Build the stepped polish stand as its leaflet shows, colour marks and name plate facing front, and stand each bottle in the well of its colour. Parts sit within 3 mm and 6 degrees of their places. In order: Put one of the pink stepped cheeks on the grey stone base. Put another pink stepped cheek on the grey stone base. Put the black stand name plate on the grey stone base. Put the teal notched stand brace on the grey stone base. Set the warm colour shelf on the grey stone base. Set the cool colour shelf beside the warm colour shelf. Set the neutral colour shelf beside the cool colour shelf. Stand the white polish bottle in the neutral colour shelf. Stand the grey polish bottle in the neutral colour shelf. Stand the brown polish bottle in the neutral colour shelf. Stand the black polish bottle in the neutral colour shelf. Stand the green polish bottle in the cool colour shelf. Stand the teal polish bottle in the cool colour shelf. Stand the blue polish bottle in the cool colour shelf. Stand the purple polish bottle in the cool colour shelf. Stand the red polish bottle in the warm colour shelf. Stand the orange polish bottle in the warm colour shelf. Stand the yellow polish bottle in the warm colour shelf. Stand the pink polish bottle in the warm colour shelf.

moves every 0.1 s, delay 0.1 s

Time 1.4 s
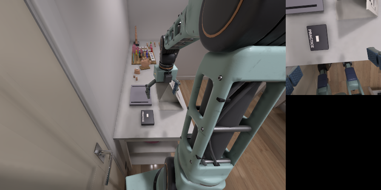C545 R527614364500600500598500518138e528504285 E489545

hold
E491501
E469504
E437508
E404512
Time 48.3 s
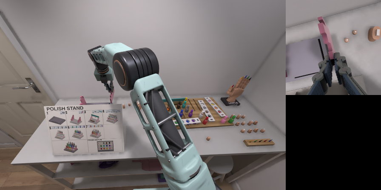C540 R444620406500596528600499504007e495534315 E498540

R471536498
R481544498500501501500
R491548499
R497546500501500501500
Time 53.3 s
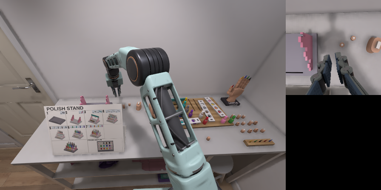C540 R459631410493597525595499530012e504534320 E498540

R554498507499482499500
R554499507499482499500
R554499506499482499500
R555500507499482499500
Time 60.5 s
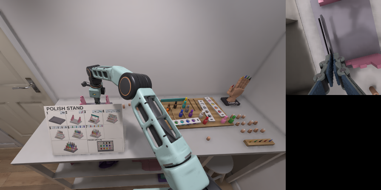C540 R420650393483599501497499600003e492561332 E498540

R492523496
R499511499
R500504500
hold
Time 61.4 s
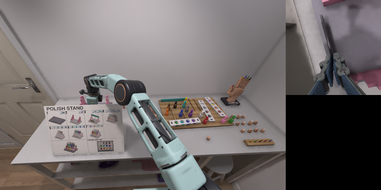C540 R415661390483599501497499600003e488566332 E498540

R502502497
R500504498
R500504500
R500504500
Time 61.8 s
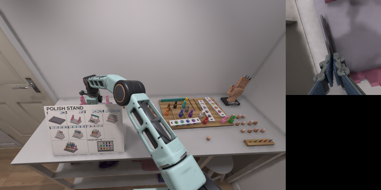C540 R416662389485599500497500600003e487567331 E498540

R500503500
R500502500
R500502500
R500503500
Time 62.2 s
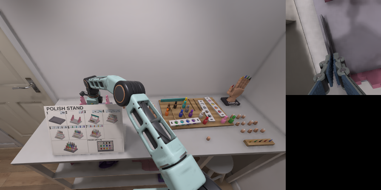C540 R416663389485599500497500600003e487567332 E498540

R500504500
R500504500
R500504500
R500505500
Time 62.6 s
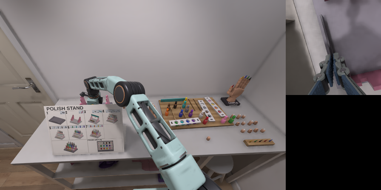C540 R416665389485599500497500600003e487568332 E498540

R500505500
R500504500
R500504500
hold
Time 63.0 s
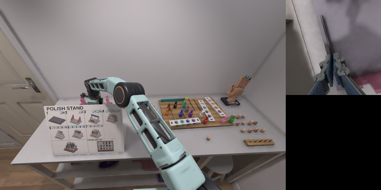C540 R416667389485599500497500600003e487569332 E498540

R500500500
hold
hold
hold
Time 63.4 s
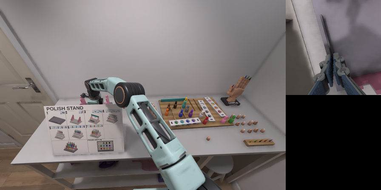C540 R416667389485599500497500600003e487569332 E498540

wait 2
R500500500500500500510
R500500500500500499507
hold
R499500500500500500500
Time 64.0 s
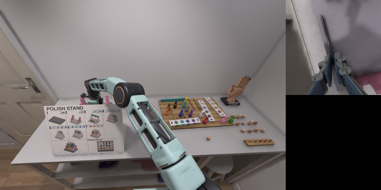C540 R416667389486599500497500600012e486570332 E498540

R500500500
hold
hold
R502490501
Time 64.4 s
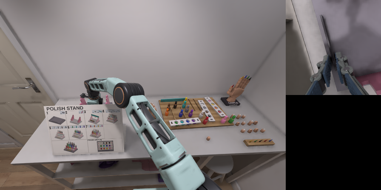C540 R416667389486599500497500600013e486570332 E498540

R505479504
R513470510
R522465516500500499508
R529462520501500499500
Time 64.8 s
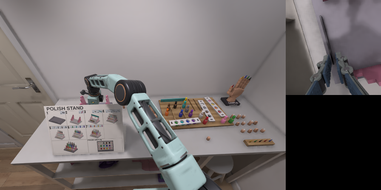C540 R419659391485599500497500600013e489565332 E498540

R532463522501500499500
R534465522
R535467523500499499500
R537470523501499498500
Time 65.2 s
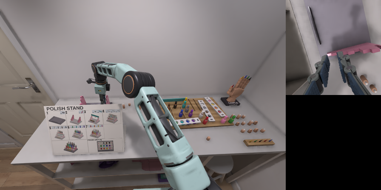C540 R432643400487599501497499600021e497558333 E498540

R539474523
R543480524501500498500
R546486524501500498500
R547492523501500498500
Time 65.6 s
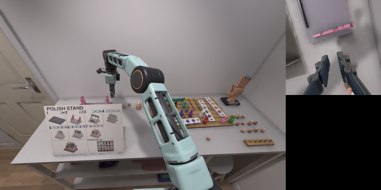C540 R450631410489599502496497600021e504555335 E498540

R548496522501500498500
R549502521501500498500
R549506520501500498500
R549508518502499498500
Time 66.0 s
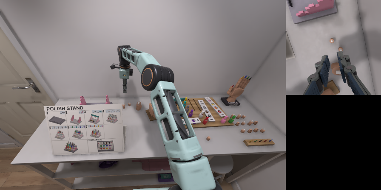C540 R471629420492600504496496600021e513555337 E498540

R549510517
R550512515501500499500
R551514514501500498500
R550514512502500498500
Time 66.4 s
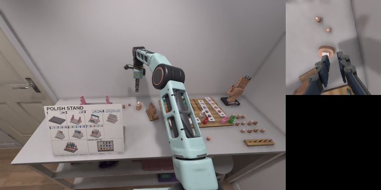C540 R493634427493600505495495600021e524557340 E498540

R551515511502500498500
R551516510
R550516509501500498500
R550516507
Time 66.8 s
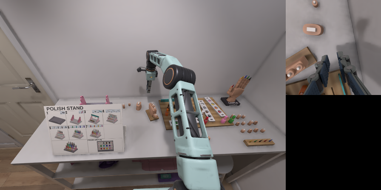C540 R515640431496600507495493600021e534559341 E498540

R551517505502500498500
R550517504
R551517503501499498500
R550517503501499498500
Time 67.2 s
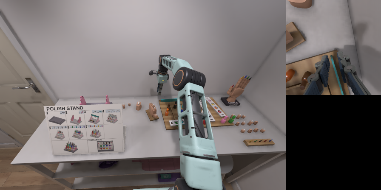C540 R538648433498600509494491599021e544562341 E498540

R550517501502500498500
R549517500
R544515499501500499500
R531514499
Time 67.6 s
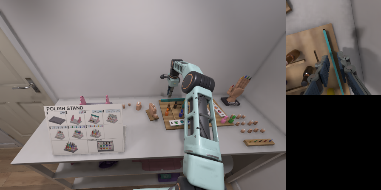C540 R559655434500599510493490599021e553566341 E498540

R518511499
R507507499
R502502500
hold
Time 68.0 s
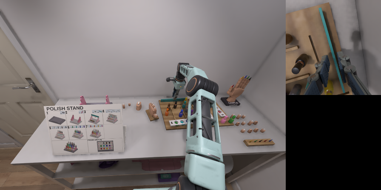C540 R569660433500599510493490599021e558570341 E498540

hold
R500505501
R500511501
R500516500
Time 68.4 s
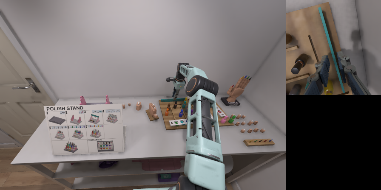C540 R569661433501599511493490599021e558571341 E498540

R500518500
R500516500
R500510500500500500479
R500506500
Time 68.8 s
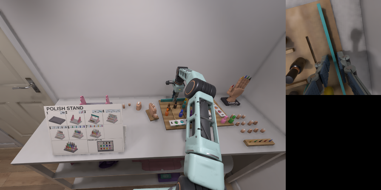C540 R569668433501599510493490599021e558574342 E498540

hold
hold
hold
hold
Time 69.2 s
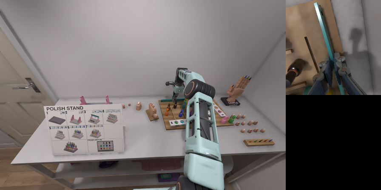C540 R569669433501599510493490599005e558576342 E498540

hold
R500493500
R499484500
R495472498
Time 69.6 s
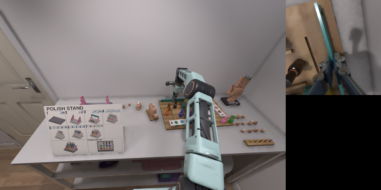C540 R569668433501599510493490599005e558575342 E498540

R489465496499500500500
R480459492498500500500e494472493
R470459489497501500500e490470492
R462461486496501500500
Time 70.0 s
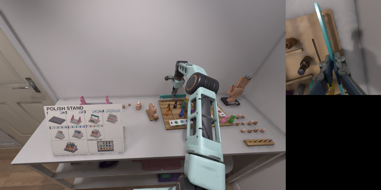C540 R564654432501600510493490599005e556565340 E498540

R458466485496501500500
R457470485497501500500
R456471484497501500500
R457472484496501500500
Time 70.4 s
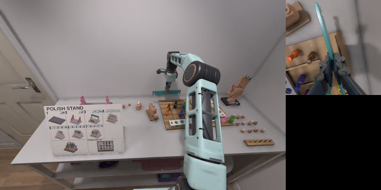C540 R547639426501600505495495600005e549552336 E498540

R461474486
R471483490498501501500
R481491493
R491498496499500501500
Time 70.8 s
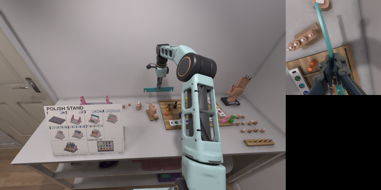C540 R530628420501600502497498600005e541545333 E498540

R497499499
hold
hold
hold
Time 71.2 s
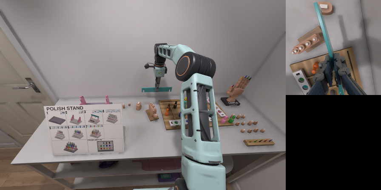C540 R528628419501600501497499600005e540544333 E498540

B500502500
B500504500
B500507500
B500510500
B500514500
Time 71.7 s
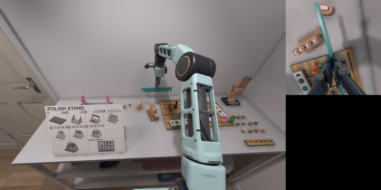C540 R528628419500600501497499600005e540544333 E498540

B500517500
B500519500
B500521500
B500524500
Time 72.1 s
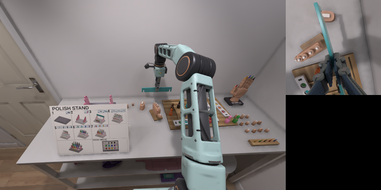C540 R528628419501600501497499600005e540544333 E498540

B500527500
B500529500
B499531500
B499532500
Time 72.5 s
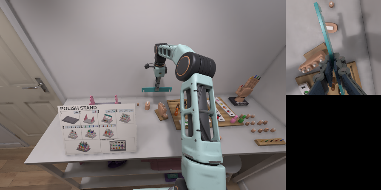C540 R528628419500600501497499600005e540544333 E498540

B500533500
B500535500
B500537500
B500538500
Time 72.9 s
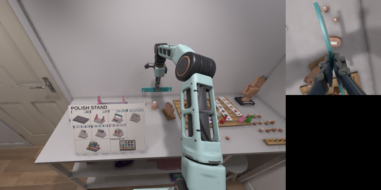C540 R528628419501600501497499600005e540544333 E498540

B500538500
B500539500
B500539500
B499539500
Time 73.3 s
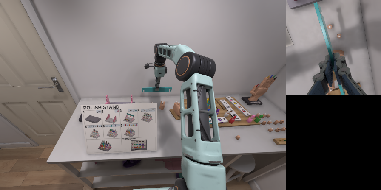C540 R528628419501600501497499600005e540544333 E498540

B499539500
B500539500
B500539500
B500538500
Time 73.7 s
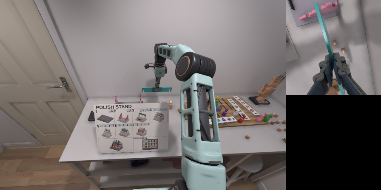C540 R528627419501600501497499600005e540544333 E498540

B500536500
B500534500
B500534500
B500532500
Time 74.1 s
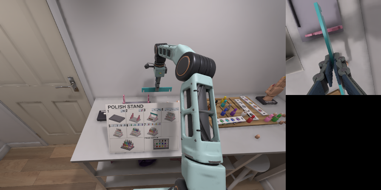C540 R528628419501600501497499600005e540544333 E498540

B500529500
B500527499
B500526499
B499523500
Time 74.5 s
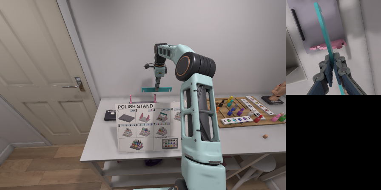C540 R528628419501600501497499600005e540544333 E498540

B499520501
B500517500
B500515500
B500512500
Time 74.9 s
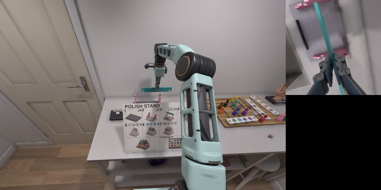C540 R528627419501600501497499600005e540544333 E498540

B500509500
B500505500
B500502500
hold
